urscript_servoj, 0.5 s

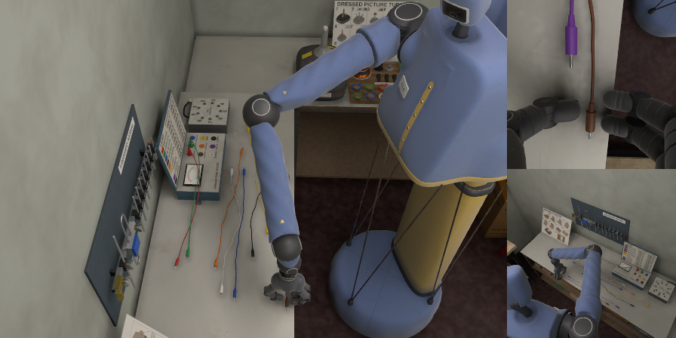R joints 78 -10 -115 78 -65 -6 16, 618 286 805, -1 0 -100, -95 30 1, 23, tips 0 -23 159, 15 22 160, -15 22 160. Torso joints 866. Base. Camera 898 1048 2503, -14 -62 -77, -97 24 -2
servoj([1.3680, -0.1791, -2.0064, 1.3557, -1.1405, -0.1080, 0.2868])
rq_move(217)
set_thumb([0.000, -0.023, 0.159])
set_index([0.015, 0.022, 0.160])
set_middle([-0.015, 0.022, 0.160])
set_torso([0.866])
set_base([0.000, 0.000, 0.0000])

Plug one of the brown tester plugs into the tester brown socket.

servoj([1.3635, -0.1794, -2.0086, 1.3531, -1.1379, -0.1112, 0.2844])
set_base([0.000, 0.000, -0.0001])
